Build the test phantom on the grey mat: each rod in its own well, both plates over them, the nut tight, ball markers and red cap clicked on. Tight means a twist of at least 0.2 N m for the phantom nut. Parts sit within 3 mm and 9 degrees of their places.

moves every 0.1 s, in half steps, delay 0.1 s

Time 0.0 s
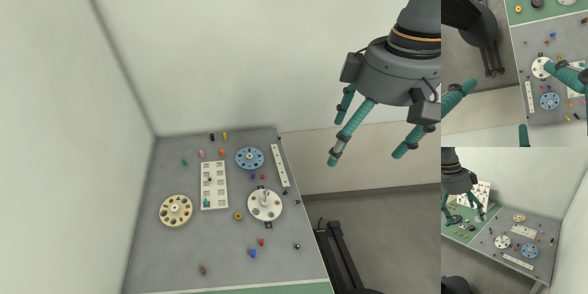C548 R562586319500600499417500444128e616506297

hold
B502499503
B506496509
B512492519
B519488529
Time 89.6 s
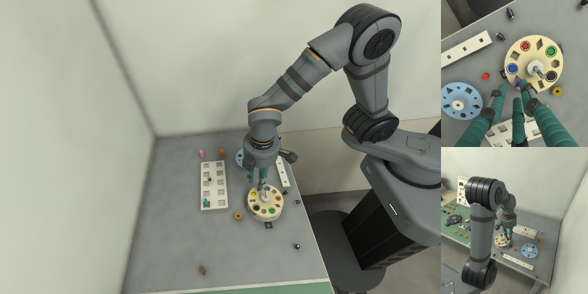C548 R518656349500600500535500406035e564547358

R444500585500504500500
R442504586500506500500
R442508588
R442508588502504501500
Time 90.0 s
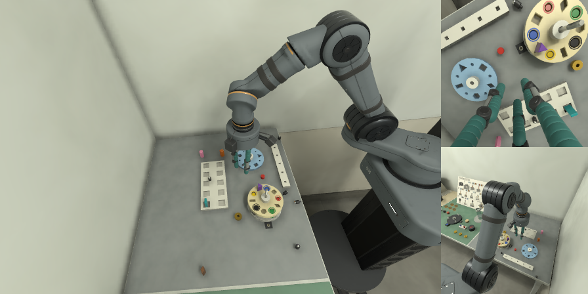C548 R506656367501600499531499405035e555554367

R442510588502504501500
R444514585502504501500
R446522578501504502500
R452526570501504502500
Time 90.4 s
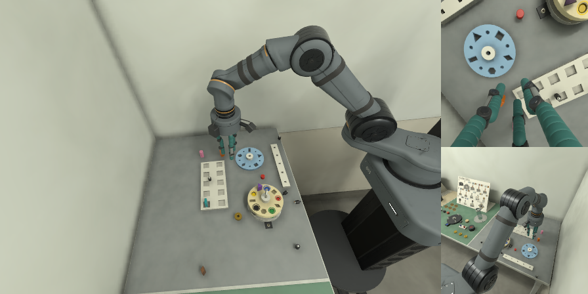C548 R493659386501600499528499404035e545564376

R466530549501504502500
R480530525
R490518509
hold
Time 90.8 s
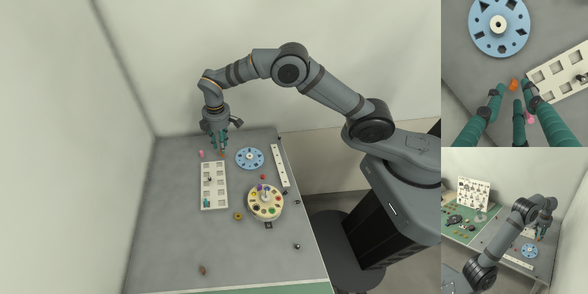C548 R487665395501600499526499404035e540572380

hold
hold
R502516499
R504530499502498499500
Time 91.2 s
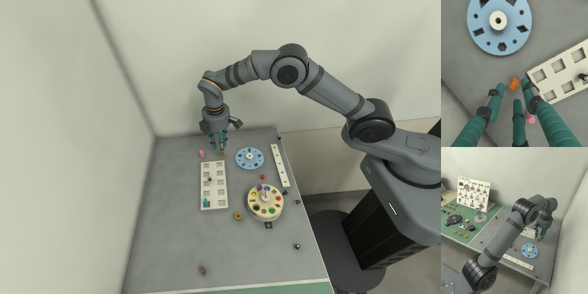C548 R487665395500600499527500404035e540572380

R504532499
R500522500501498502500
R500512500
R500504500
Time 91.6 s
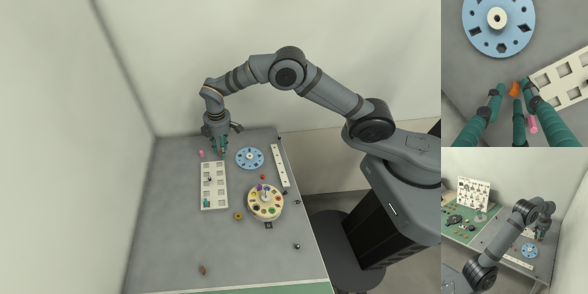C548 R487671395500600500528500404035e539574380

hold
R500500500500500500474
hold
hold
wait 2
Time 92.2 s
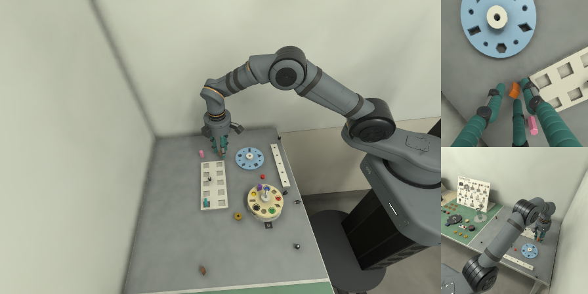C548 R487671395500600500528500404035e539574380

hold
hold
hold
hold
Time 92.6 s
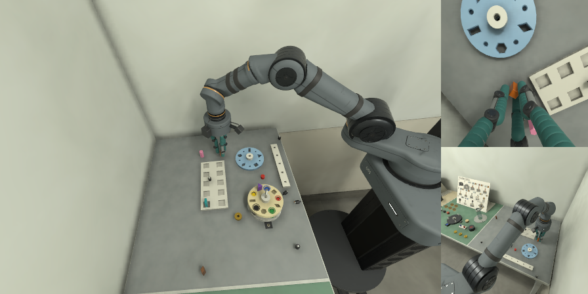C548 R487671395500600500528500404016e539574380

hold
R499496498
R505482494
R513464486500498500500
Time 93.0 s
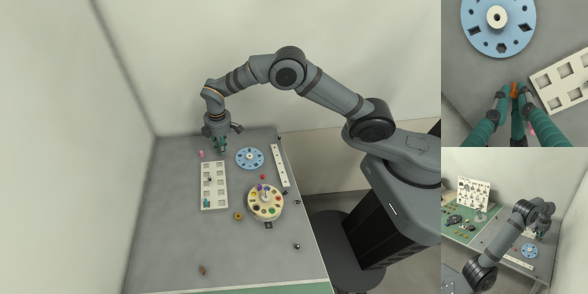C548 R487671395500600500528500404016e540572380

R531456464500496500500
R550456442499496498500
R562464426499496498500
R566472420499494498500
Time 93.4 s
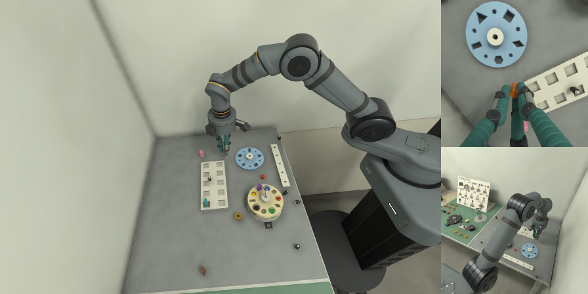C548 R495662386499600501530501405016e549560374

R568480418
R568482418497496497500e551460466
R570486417497494497500e551466468
R568488420499494496500
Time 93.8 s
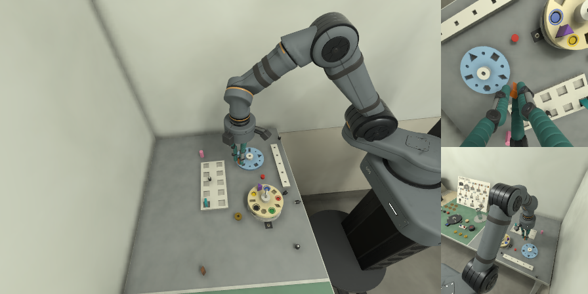C548 R510657369499600501534501406016e561550366

R570492417499494498500
R567494416
R564496421498496499500
R558500429497494497500
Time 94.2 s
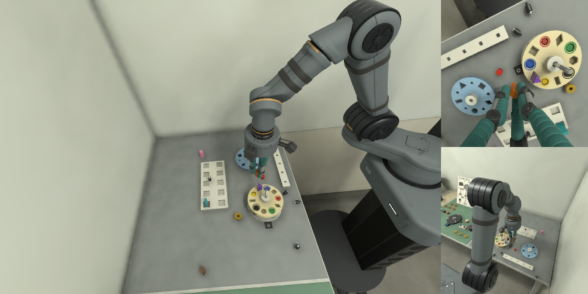C548 R524656351499600501537501407016e571544358

R546508445
R529512462499498498500
R513508482
hold
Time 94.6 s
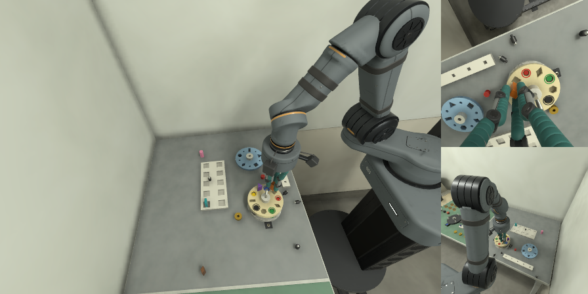C548 R533657341500600500540501408016e574543354

hold
hold
R500506500
R500512500
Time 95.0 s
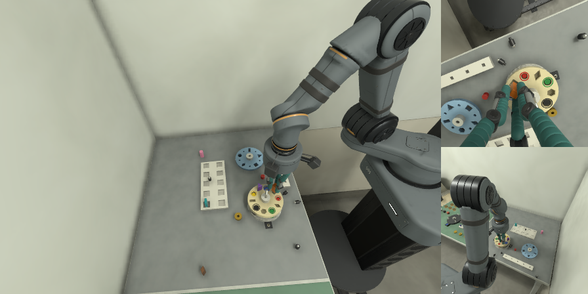C548 R533657341500600500540500408016e574543354

R500514500
R500512500
R500512500
R500514500
